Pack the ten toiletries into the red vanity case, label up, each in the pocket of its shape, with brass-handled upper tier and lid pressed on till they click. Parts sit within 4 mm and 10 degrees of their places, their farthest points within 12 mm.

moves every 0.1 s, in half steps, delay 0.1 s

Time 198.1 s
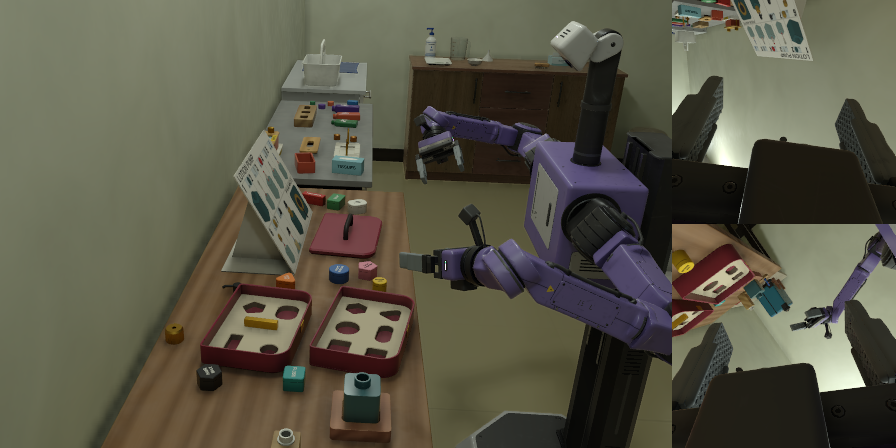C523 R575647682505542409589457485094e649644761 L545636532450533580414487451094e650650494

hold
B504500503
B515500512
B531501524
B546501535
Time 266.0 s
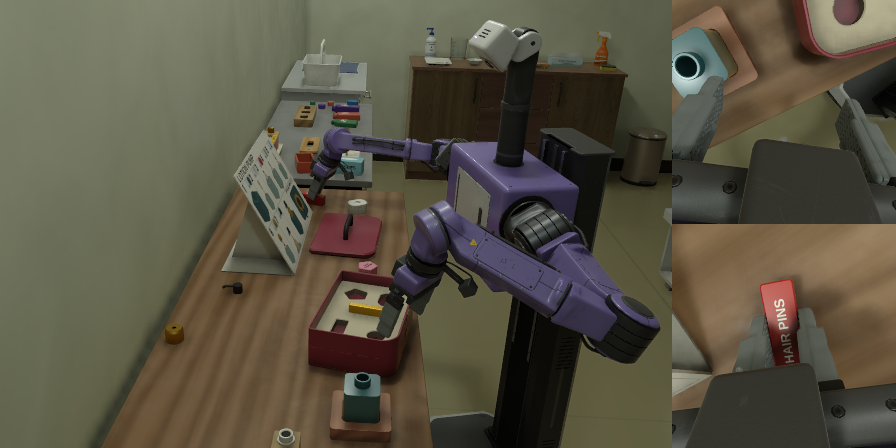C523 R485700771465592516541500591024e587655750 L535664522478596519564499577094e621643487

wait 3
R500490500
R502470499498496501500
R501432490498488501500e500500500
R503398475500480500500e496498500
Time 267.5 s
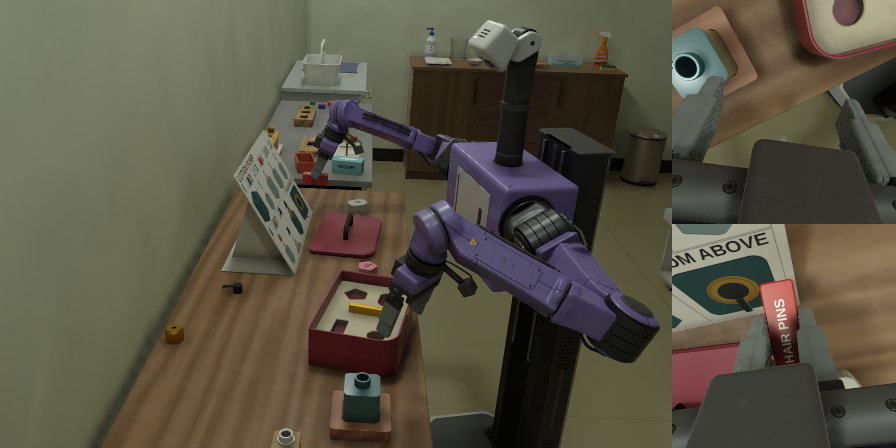C523 R488672739461592503507500600024e587652751 L535664522478596519564499577094e621643487

R516498340499464498500
R518500339499464498500e469484503
R517500337499464498500
R516502340500466500500
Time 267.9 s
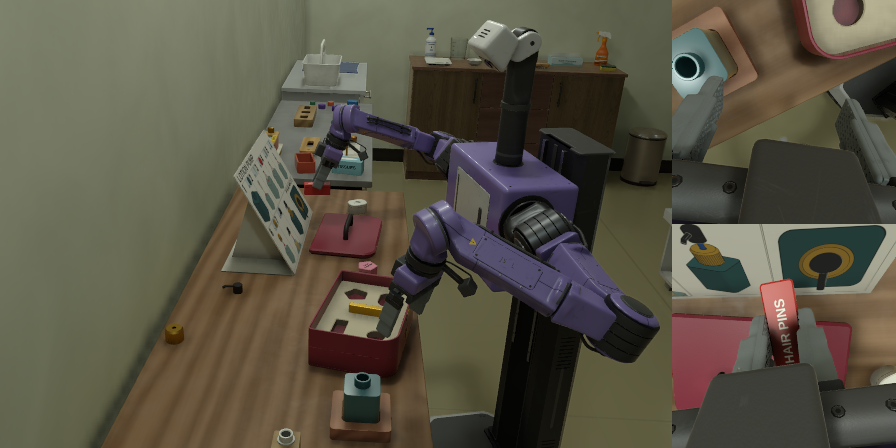C523 R490672714461592496488500599024e582649751 L535664522478596519564499577094e621643487

R515502338500466500500
R518502339498466501500
R518500339497466499500
R518500339497466499500
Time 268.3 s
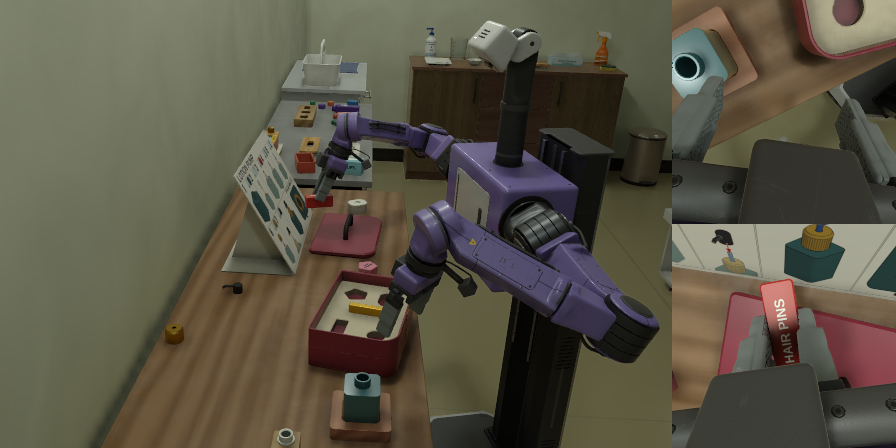C523 R492672690462592489471499596024e572642751 L535664522478596519564499577094e621643487

R518500339499466498500
R518502339499466498500
R519502338499464498500
R520500339497464499500
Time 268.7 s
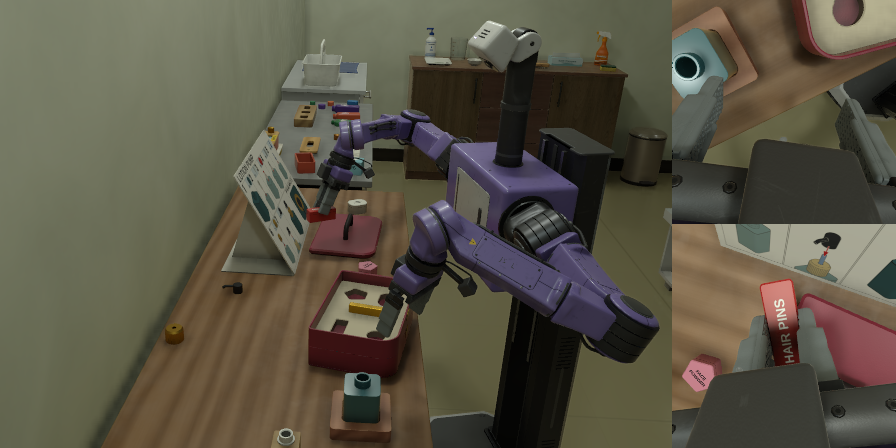C523 R494672665466592483454499589024e556629746 L535664522478596519564499577094e621643487

R520500339497464499500
R519500341498466501500
R518500339498466501500e398432397
R518500339498466501500e403444386
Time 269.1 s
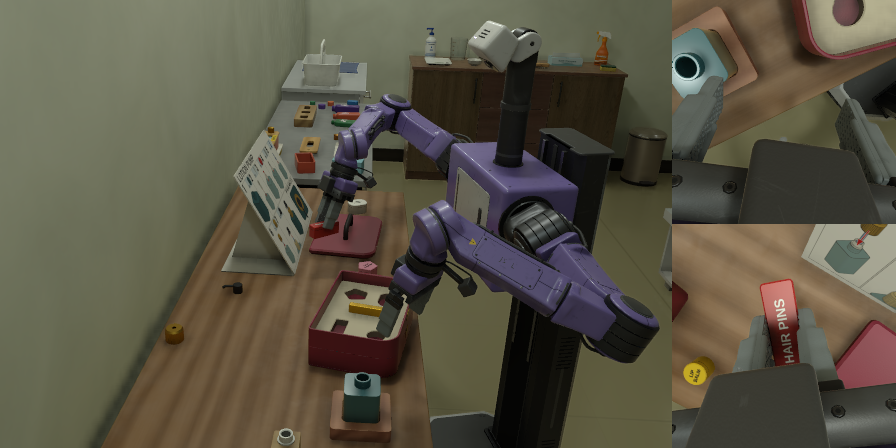C523 R497672644469592477440500580024e544620737 L535664522478596519564499577094e621643487

R519500338497466499500e411456379
R519502338497466499500e419466374
R520502339497466499500e427476368
R520500339497466499500e437484365
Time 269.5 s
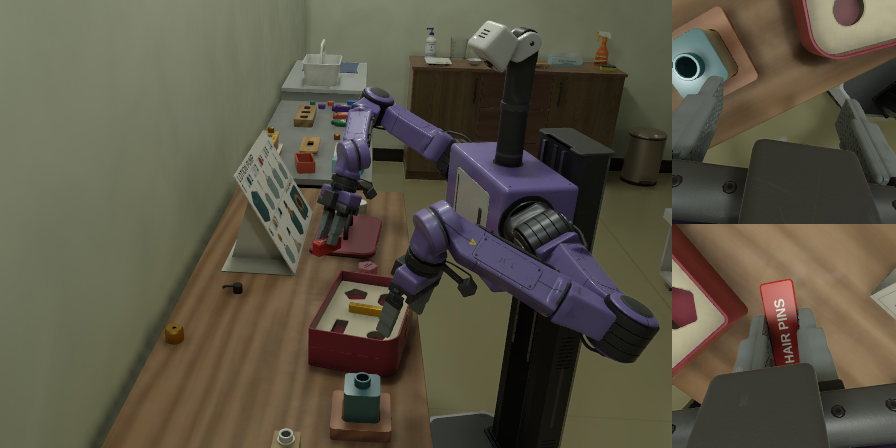C523 R499672619474592472427500568024e529611719 L535664522478596519564499577094e621643487

R520500339498464501500e446494364
R520500339498464501500e455502360
R520500339498464501500e464510359
R520500339497466499500e473516358
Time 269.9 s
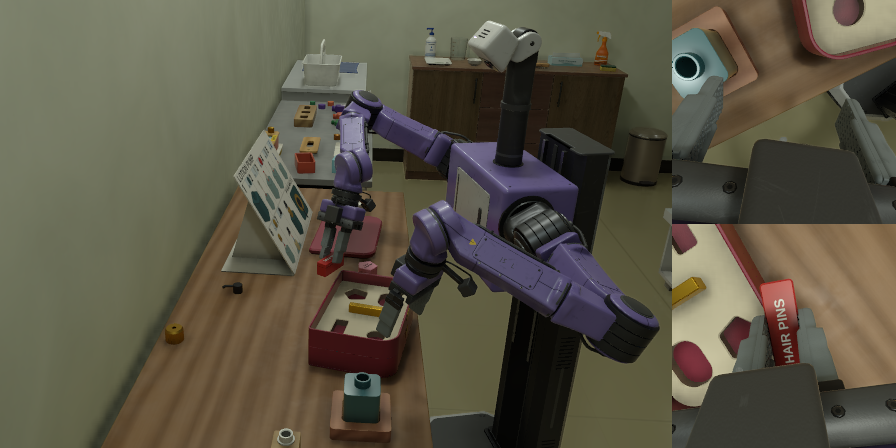C523 R502672595479592468416500554024e520609698 L535664522478596519564499577094e621643487

R520500339497466499500e482524357
R518502343497466499500e491530361
R519510355498468501500e499536370
R516518373498472501500e505540382
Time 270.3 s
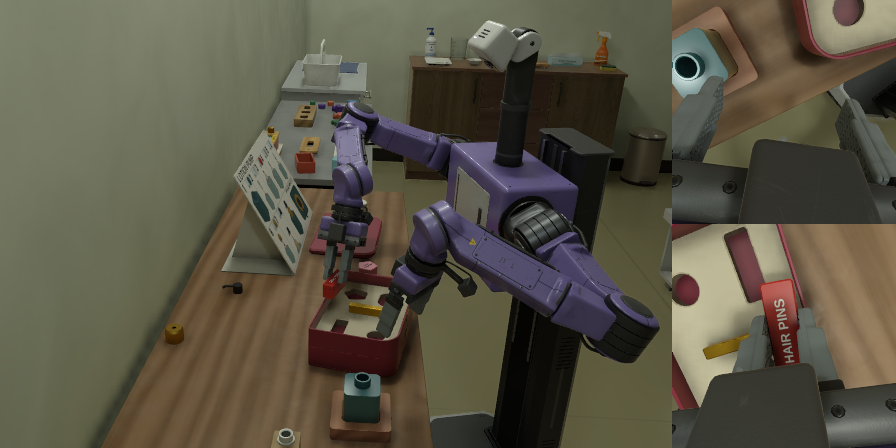C523 R504672571486593465407500537024e516612676 L535664522478596519564499577094e621643487

R513526406498478501500
R509528440
R505522471498492501500
R502514489
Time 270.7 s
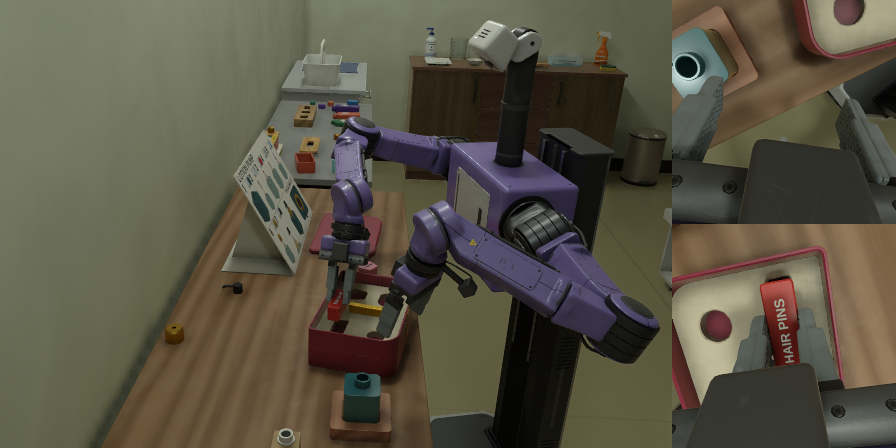C523 R506676556490592463404500527024e517617661 L535664522478596519564499577094e621643487

hold
hold
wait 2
R500512500
R500526500
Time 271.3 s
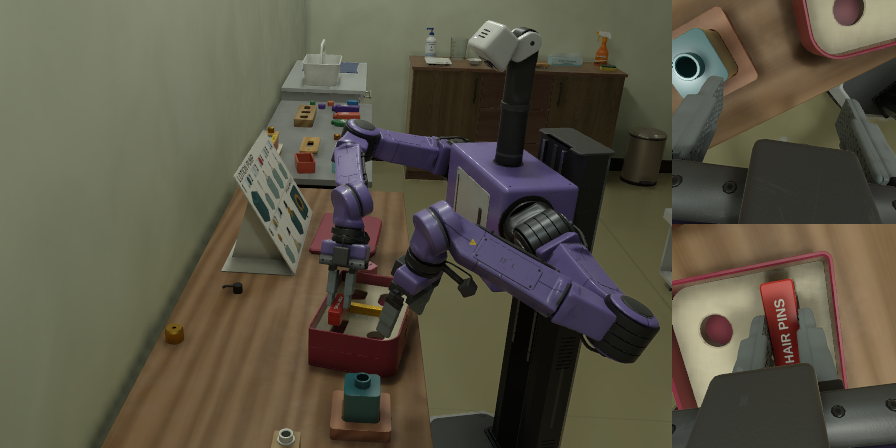C523 R506677555490592463403500526024e517618659 L535664522478596519564499577094e621643487

R500538500
R502544499
R502540499e495526496
R502536499e496522498
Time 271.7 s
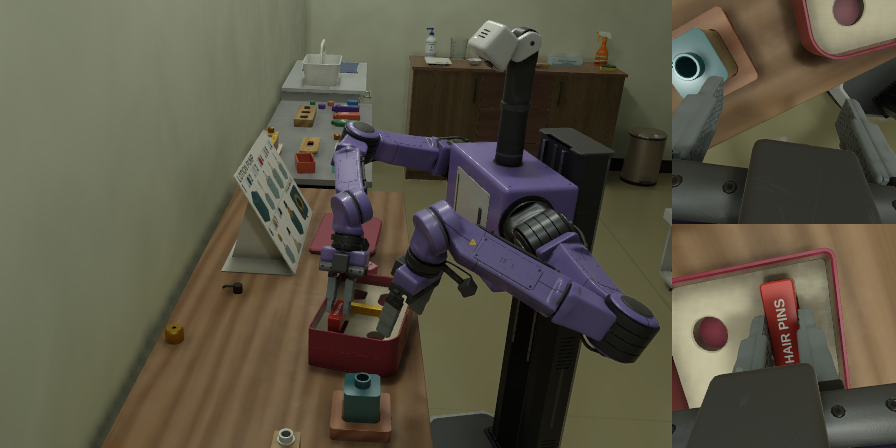C523 R506682555490592463403500526024e517621659 L535664522478596519564499577094e621643487

R500530500
R500526500
R500520500
R500514500500500500510
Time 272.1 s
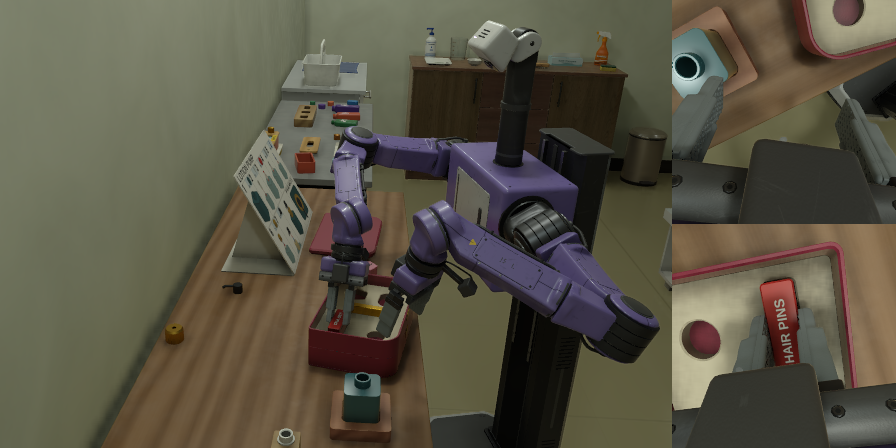C523 R506687555490592463403500526024e516623658 L535664522478596519564499577094e621643487

R500508500500500500508
hold
R501502502
hold
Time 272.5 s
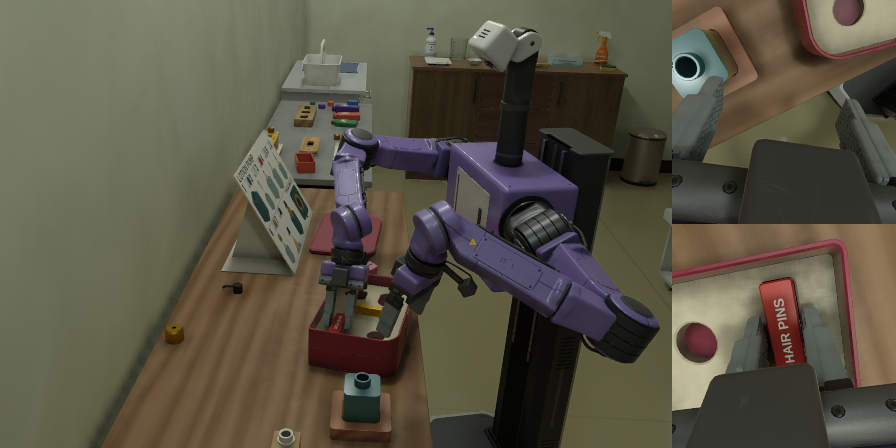C523 R506689555490592463403500526032e516624658 L535664522478596519564499577094e621643487

hold
hold
R500484500 L495502515500500500464
R499466506 L489504535
R497440528500504500500e498468530 L481508570
